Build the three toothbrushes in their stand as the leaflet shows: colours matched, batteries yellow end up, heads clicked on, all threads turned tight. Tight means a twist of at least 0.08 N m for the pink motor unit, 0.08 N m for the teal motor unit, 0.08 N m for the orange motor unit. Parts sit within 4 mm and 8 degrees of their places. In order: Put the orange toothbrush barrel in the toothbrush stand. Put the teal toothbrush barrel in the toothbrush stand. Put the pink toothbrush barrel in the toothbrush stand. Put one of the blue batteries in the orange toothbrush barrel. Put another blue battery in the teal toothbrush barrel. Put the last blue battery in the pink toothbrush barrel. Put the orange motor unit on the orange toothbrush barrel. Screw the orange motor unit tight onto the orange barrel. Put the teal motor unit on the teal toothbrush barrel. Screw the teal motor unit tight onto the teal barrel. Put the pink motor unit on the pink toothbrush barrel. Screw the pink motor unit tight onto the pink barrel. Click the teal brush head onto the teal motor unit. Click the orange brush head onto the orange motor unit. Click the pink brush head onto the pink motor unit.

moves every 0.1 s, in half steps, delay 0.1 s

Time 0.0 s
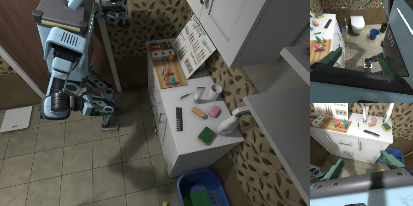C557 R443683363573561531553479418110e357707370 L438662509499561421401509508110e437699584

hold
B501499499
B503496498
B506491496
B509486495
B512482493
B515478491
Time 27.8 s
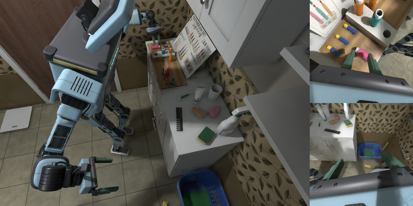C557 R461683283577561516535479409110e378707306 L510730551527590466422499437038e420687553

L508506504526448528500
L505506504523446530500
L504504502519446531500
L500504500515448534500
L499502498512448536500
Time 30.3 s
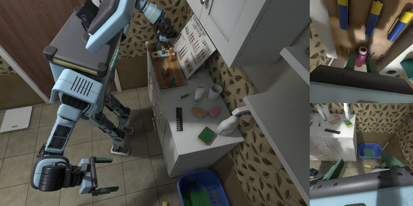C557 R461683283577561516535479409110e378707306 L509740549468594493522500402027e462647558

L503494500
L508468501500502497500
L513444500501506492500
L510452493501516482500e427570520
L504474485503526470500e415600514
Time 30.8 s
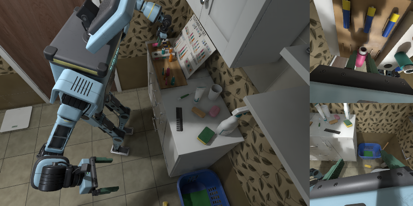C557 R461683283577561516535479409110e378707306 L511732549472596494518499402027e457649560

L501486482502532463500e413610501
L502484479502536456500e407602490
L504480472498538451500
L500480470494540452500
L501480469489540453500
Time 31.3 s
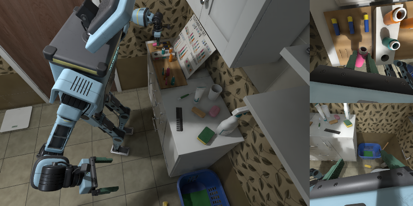C557 R461683283577561516535479409110e378707306 L512727543510599498485499401027e433676559

L500478467487540452500
L501478464482542453500
L499478463478542454500
L497478462475542456500
L494480462471542459500
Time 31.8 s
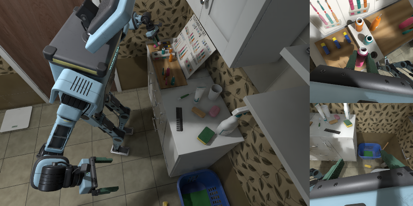C557 R461683283577561516535479409110e378707306 L512721534546584472449500414027e413692549

L493482460468542461500
L493484460465540464500
L489488463462540466500
L488494464461540469500
L487506470466536475500
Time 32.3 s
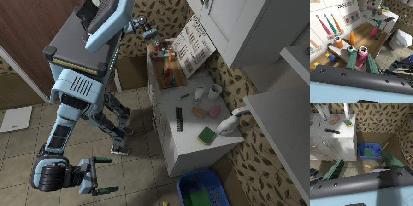C557 R461683283577561516535479409110e378707306 L509717523552551431420500440027e408704538

L492522479476526485500
L495526486487514492500
L498514494493506498500
L499504498
hold
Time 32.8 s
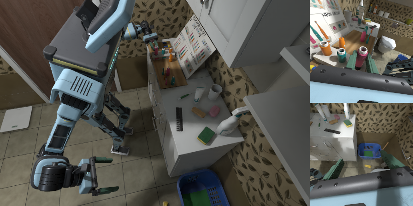C557 R461683283577561516535479409110e378707306 L508721519544533416411500454027e413710534

hold
L498502501
L498508501
L500512503
L500512503
L500510503
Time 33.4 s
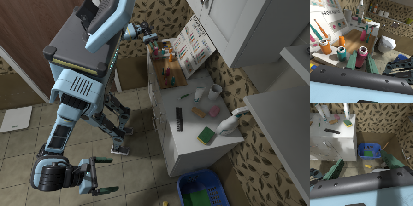C557 R461683283577561516535479409110e378707306 L507723519544533416411500454027e413710534

L500510503503500500500
L500512503
L498512501
L500512500
L500512500
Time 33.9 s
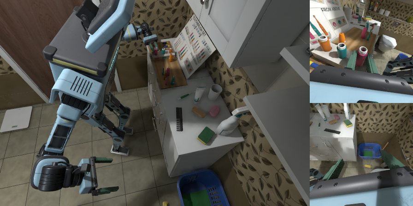C557 R461683283577561516535479409110e378707306 L507726520543534417411500454027e413711534

L500510500
L500510500
L500512500
L501512502
L501510502
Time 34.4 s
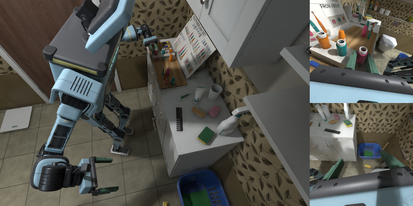C557 R461683283577561516535479409110e378707306 L507729520543534417411500454027e413711533

L500510500
hold
hold
L501500502500500500500
hold
hold
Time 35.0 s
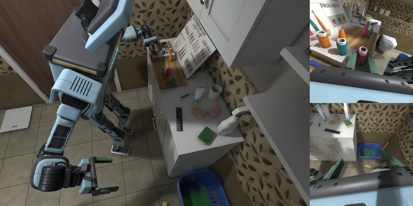C557 R461683283577561516535479409110e378707306 L507729520544533416411500454027e414712533

hold
hold
L500502500500500500513
hold
L500500500
hold
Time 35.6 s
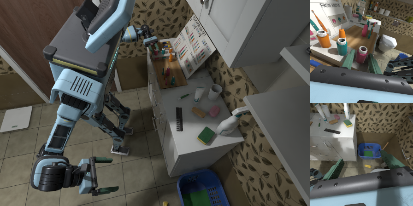C557 R461683283577561516535479409110e378707306 L507730520543533416411500454040e414712533

L494490512501498502500
L484476535502498503500
L487466562509490506482
L505466586520476513500
L523474588527466520500
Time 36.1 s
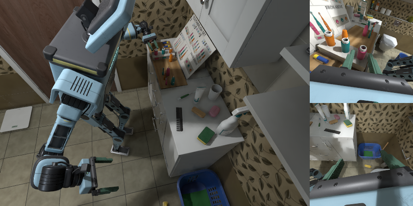C557 R461683283577561516535479409110e378707306 L505725527546537419413500451033e412708536

L537488569530458527500
L543500550531454531500
L547504539531452534500
L547506532526452538500
L546506528522452539500e543448543
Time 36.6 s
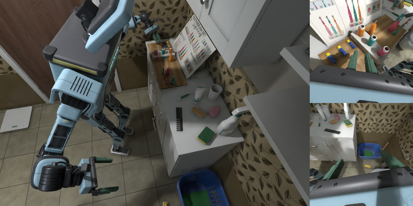C557 R461683283577561516535479409110e378707306 L514722545556569454438497421022e412696546

L544506525519452541500e560446543
L543506520515452544500
L541506514512452546500
L542506509507454545500
L539504498503458540500
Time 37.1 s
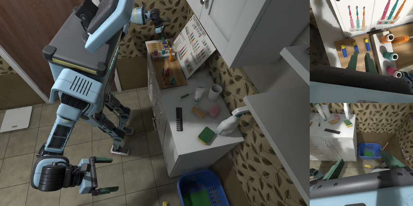C557 R461683283577561516535479409110e378707307 L526724551536593488480495402022e430678558

L532502486501464534500
L527500480499470528500e602368496
L526504475498474527500e603374477
Re503504498 L524522469497478522500e599412465
L521532472496484515500e579454468
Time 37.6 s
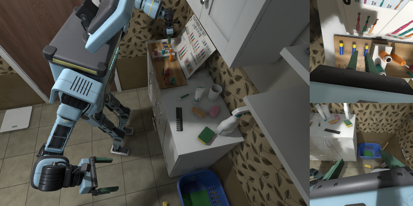C557 R461683283577561516535479409110e378707306 L535725548507600495514494401022e459646559

L512520483
hold
hold
hold
L506518498499500498500
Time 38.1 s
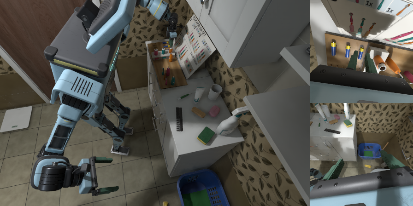C557 R461683283577561516535479409110e378707306 L538729544501600493521493403022e469640555

L510534497499498496500
L508538497
L503534498
L502532499
L502530499
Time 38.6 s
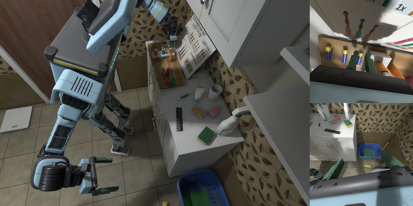C557 R461683283577561516535479409110e378707306 L540737543503600493522493403022e473641553

L502520499
L500506500500500500478
hold
hold
hold
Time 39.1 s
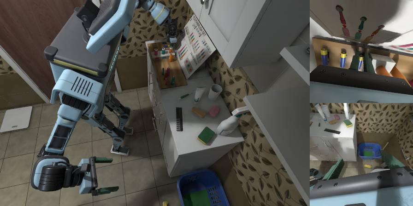C557 R461683283577561516535479409110e378707306 L540741543503600493522493403013e475642552

L500496500
L498468501
L498438504501504494500
L500430503503516480500
L503440498505528466500
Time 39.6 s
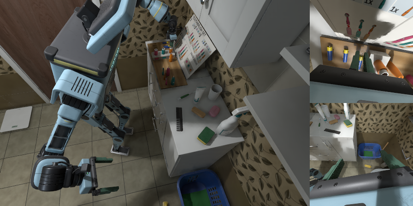C557 R461683283577561516535479409110e378707306 L540732544507600494519492402013e471641554

L508450491505534456500e392596539
L509456488502536453500e392626524
L509456488499536453500e405622504
L504458492497538452500
L508450487491540449500
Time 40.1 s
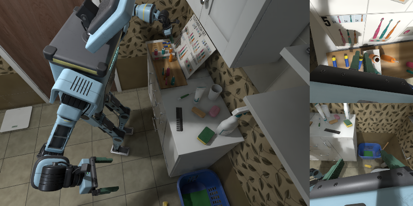C557 R461683283577561516535479409110e378707307 L542719541543589488484494402013e444665561

L502460486485540451500
L502466483481540452500
L502470483479540453500
L500474483476540455500e487556472
L497478482473540458500
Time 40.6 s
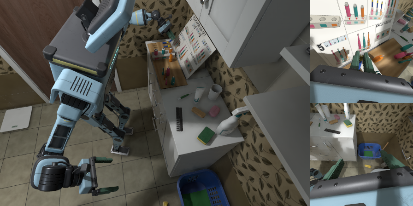C557 R461683283577561516535479409110e378707306 L542708537567559455447497416013e430687554

L492482483470540460500
L492486483467542463500
L491488484465542467500
L489488486463538471500
L492502489470530477500
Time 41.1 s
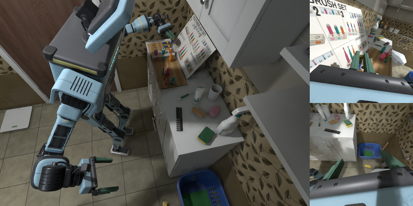C557 R461683283577561516535479409110e378707306 L540704532557516419418499442013e437701546

L495520494482520486500
L496520495491512494500
L499508498496504498500
hold
hold
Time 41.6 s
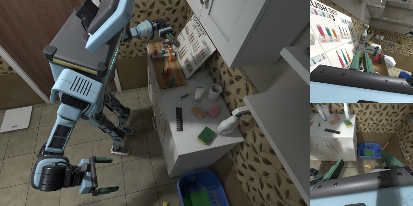C557 R461683283577561516535479409110e378707306 L539707531546500411411500454013e446705542

L495504486499500498500
L489508476496500495500
L492512479
L497512490497500500500
L499514496
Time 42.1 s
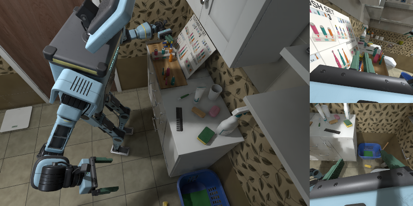C557 R461683283577561516535479409110e378707306 L537709527546497411411501454013e444708540

L500512500
L500508500
hold
L500500500
hold
L501502502
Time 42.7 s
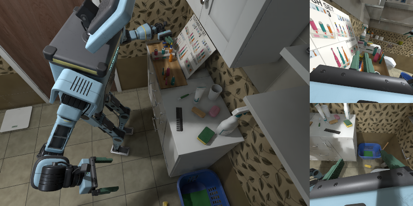C557 R461683283577561516535479409110e378707306 L537711527546497411411500454013e444709539

L500512500
L500522500
L500526500
L500528500
L499530498
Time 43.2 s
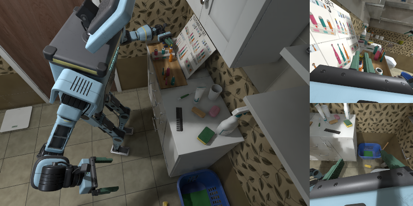C557 R461683283577561516535479409110e378707306 L537716527546497411411501454013e445709538

L500528500
L500516500
L500504500
hold
hold
L500502500500500500513
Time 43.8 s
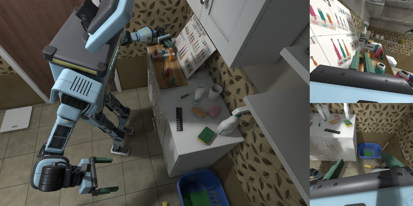C557 R461683283577561516535479409110e378707306 L537720527546497411411500454013e446710537

hold
hold
hold
L494496515504498502500
L483486540508494504500
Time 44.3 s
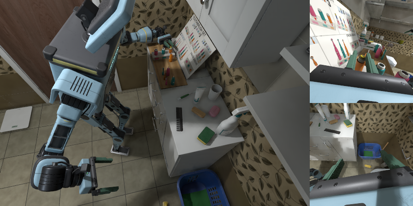C557 R461683283577561516535479409110e378707306 L537720527546496411411501454026e446710537

L485484549516486508500
L499498538528472517500
L510510527536464525500
L511512524539460531500e435470524
L512514526537458535500e443458528
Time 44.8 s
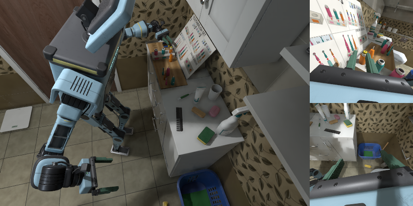C557 R461683283577561516535479409110e378707306 L536719537561520423421500438026e434705544

L510516527532458536500
L508516527529460538500
L505514526527460542500
L503512528524458545500
L502512526521458544500
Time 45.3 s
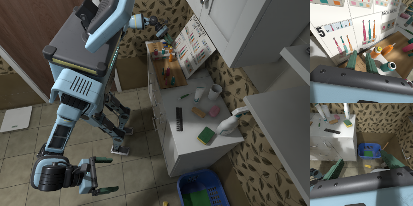C557 R461683283577561516535479409110e378707307 L538723544568562461450500413026e425687554

L500512527518458547500
L498512527515458549500
L496512525510458550500
L495510524506458551500
L494506522503458550500
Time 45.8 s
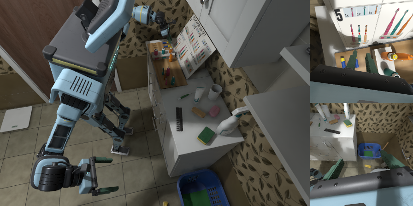C557 R461683283577561516535479409110e378707307 L538726551542591494487500401026e439666561

L493504520499460548500
L494514515496466541500
L497530510497476530500
L498534504498488517500
L498518501
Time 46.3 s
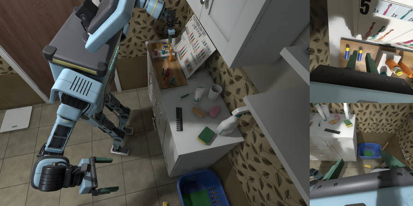C557 R461683283577561516535479409110e378707307 L537730555504600501520500402026e464644557

hold
L500498500500500500500
L500500500
hold
L500512500
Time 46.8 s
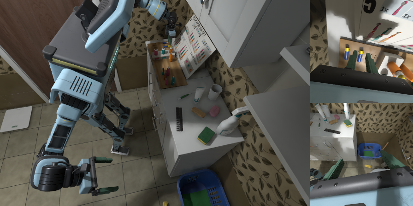C557 R461683283577561516535479409110e378707307 L537732556501600500522500402026e467643556

L502530499
L502542499
L502542499500498497500
L502530499
L500512500500500500500
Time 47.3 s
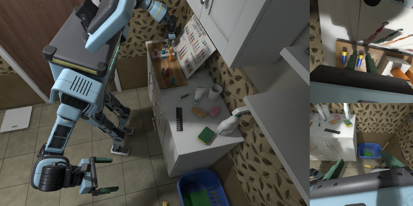C557 R461683283577561516535479409110e378707307 L537740555502600500522500403026e471644554

L500502500500500500474
hold
hold
hold
L500482500500502500500
